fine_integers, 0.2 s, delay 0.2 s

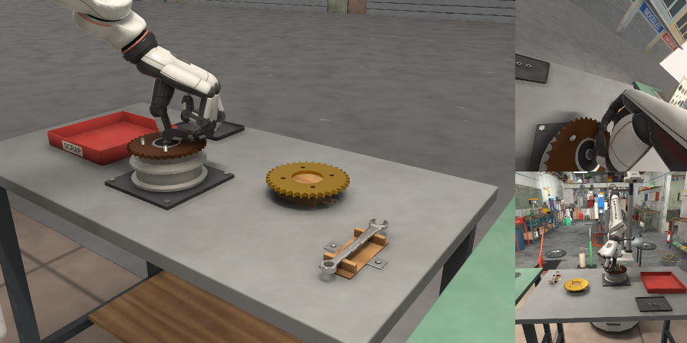R 595 -22 81, -1 0 -100, 85 -53 -1, 0, tips 25 51 154, 26 80 156, 9 64 89, -14 60 80, -31 60 72. Base. Camera 18 -751 409, 66 64 -39, 69 -73 -1
59513,-2221,8104,-27441,-15179,124,0,2458,5096,15411,2624,7952,15640,942,6438,8931,-1433,5993,7960,-3124,5983,7248,0,0,0

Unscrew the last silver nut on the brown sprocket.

59572,-2216,8049,-24466,-19656,-63,15,2568,5560,15260,2683,7438,15324,944,6449,8934,-1463,6033,7915,-3068,5976,7247,-5,-5,0
